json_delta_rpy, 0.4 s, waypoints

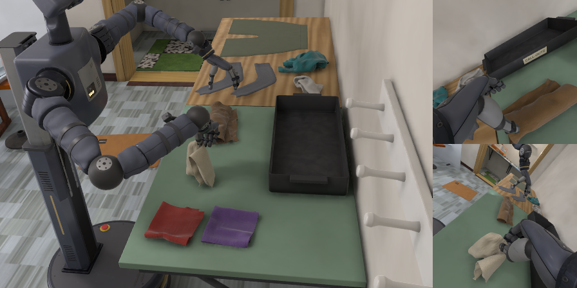R 500 -65 150, -8 11 -99, 3 99 11, 0, tips 18 48 121, 17 62 126, 3 54 124, -13 51 122, -28 54 109. L 512 366 152, 2 -21 -98, -100 0 -2, 88, tips 15 5 124, 21 -98 125, 4 -98 125, -13 -99 121, -27 -97 106. Base. Camera 801 -1345 1019, -16 82 -55, 99 15 -6

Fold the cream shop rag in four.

{"right": {"position": {"x": 15.4, "y": -41.1, "z": 15.4}, "rotation": {"roll": -14.1, "pitch": 3.2, "yaw": -0.3}, "thumb": {"thumb_x": 1.5, "thumb_y": 26.6, "thumb_z": -16.0}, "index": {"index_x": 3.1, "index_y": -26.8, "index_z": -11.0}, "middle": {"middle_x": 1.1, "middle_y": -5.4, "middle_z": -2.8}, "ring": {"ring_x": 0.0, "ring_y": -0.1, "ring_z": 0.0}, "little": {"little_x": 0.0, "little_y": -0.1, "little_z": 0.0}}, "left": {"position": {"x": 0.0, "y": 0.2, "z": 0.1}, "thumb": {"thumb_x": 0.1, "thumb_y": -0.5, "thumb_z": 0.0}, "index": {"index_x": 0.0, "index_y": 0.1, "index_z": 0.0}, "middle": {"middle_x": 0.0, "middle_y": -0.2, "middle_z": 0.0}, "ring": {"ring_x": 0.1, "ring_y": -0.1, "ring_z": -0.1}, "little": {"little_x": -0.7, "little_y": -1.4, "little_z": -0.9}}, "base": {"forward": -0.1, "left": 0.0, "turn_left": 0.0}}
